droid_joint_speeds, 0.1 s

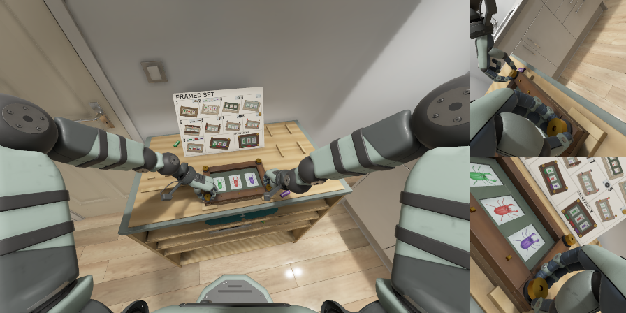R joints 140 11 17 128 11 21 -14, 467 -137 913, -1 -1 -100, 97 26 -1, 15, tips 7 26 103, 21 53 105, 6 54 105, -8 35 47. L joints 134 18 10 113 -20 -23 -87, 428 104 911, 0 -1 -100, -1 100 -1, 15, tips 21 -26 104, 20 -55 105, 4 -52 105, -8 -35 48. Torso joints 717. Base. Head 0 47. Camera 136 0 1449, 68 0 -74, 0 -100 0

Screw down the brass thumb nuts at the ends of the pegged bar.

[0.00, 0.00, 0.00, 0.00, 0.00, 0.00, 0.00, 1.00, 0.000, 0.000, 0.000, 0.000, 0.000, 0.000, 0.000, 0.000, 0.000, 0.000, 0.000, 0.000, 0.00, 0.00, 0.00, 0.00, 0.00, 0.00, 0.00, 0.99, -0.010, -0.001, -0.001, 0.000, 0.000, 0.000, 0.000, 0.000, 0.000, 0.000, 0.000, 0.000, 0.000, 0.000, 0.000, 0.00, 0.00, 0.00]
